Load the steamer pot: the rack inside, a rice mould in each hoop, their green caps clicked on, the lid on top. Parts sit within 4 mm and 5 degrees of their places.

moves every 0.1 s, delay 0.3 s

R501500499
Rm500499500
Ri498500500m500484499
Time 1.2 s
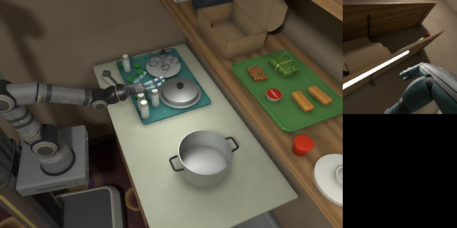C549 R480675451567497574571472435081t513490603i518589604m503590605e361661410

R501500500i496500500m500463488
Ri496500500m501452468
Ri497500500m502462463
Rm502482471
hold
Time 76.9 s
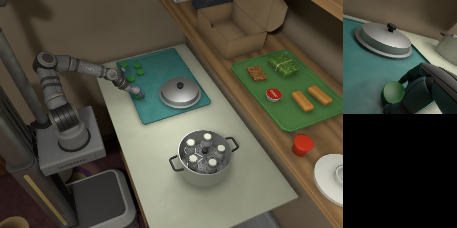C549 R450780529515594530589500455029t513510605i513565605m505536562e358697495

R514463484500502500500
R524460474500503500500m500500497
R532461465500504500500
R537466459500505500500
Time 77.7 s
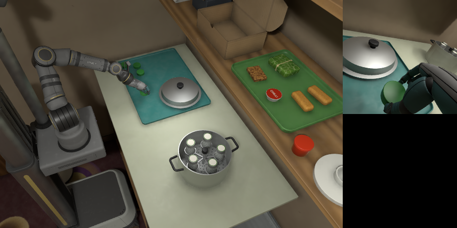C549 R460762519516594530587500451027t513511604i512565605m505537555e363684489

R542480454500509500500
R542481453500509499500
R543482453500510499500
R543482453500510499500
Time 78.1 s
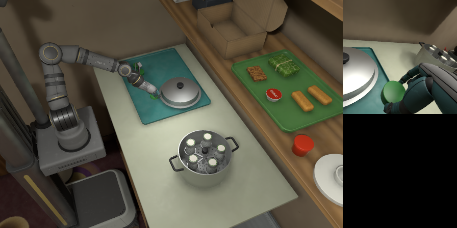C549 R477752501519594528582501443027t513511604i512565605m505537553e374678487

R543483453500510500500
R543484452499509500500
R543484452499509500500
R543484452500509499500
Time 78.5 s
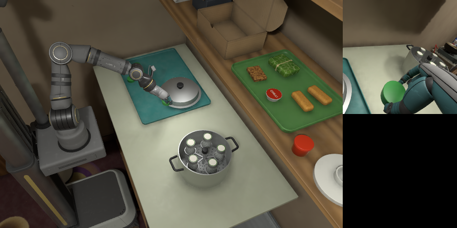C549 R493745484523594526574500433028t513511604i512565605m505537553e387675485

R542484453500509499500
R543485452500508499500
R543488452500508500500
R543492451500507500500
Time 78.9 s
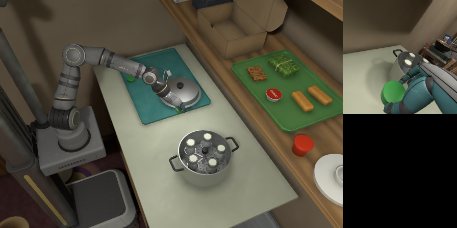C549 R509739467525594522566500425028t513511604i512565605m505537553e402676482

R542498452500507500500
R537508458500505499500
R530517467500504499500
R519522479
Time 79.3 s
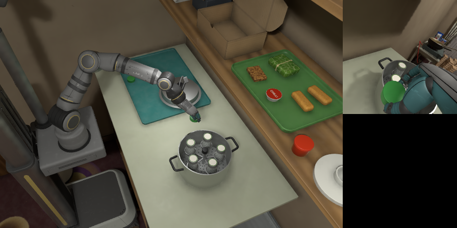C549 R525734450527594520558500419028t513511604i512565605m505537553e419680477

R509521490
R503514497
R500507499
hold
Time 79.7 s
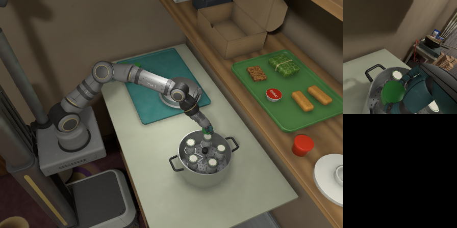C549 R537739437528594518554500416028t513511604i512565605m505537553e432688470

hold
hold
hold
hold
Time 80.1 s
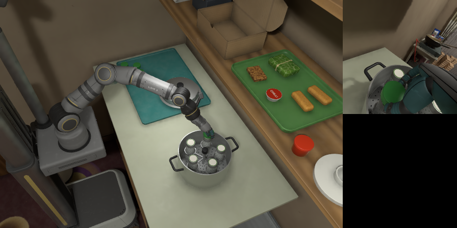C549 R537743436529594518554500416028t513511604i512565605m505537553e433689470

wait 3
R499505499
R498511499
R498516499501500501500
R499517500t501511499i501489499
R500512499t500504500i500496500
R500507500t500499500i500501500
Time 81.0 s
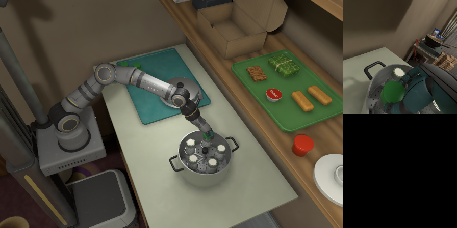C549 R537745436529594518554500416028t513511604i512565605m505537553e433689470

Rt500498500i500501500
Rt500498500i500502500
Rt500498500i500502500
Rt500495500i500506500m500500501
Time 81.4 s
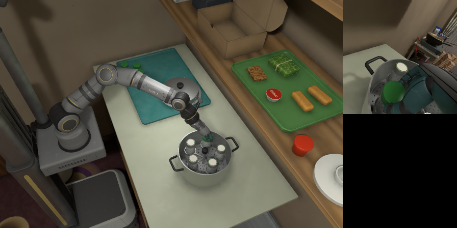C549 R537749436528594519554501416029t513510605i512566606m505537553e433691470

Rt500495500i500508500m500499505
Rm500500505
R500498499i501503500m500500505
R500492500m500500505
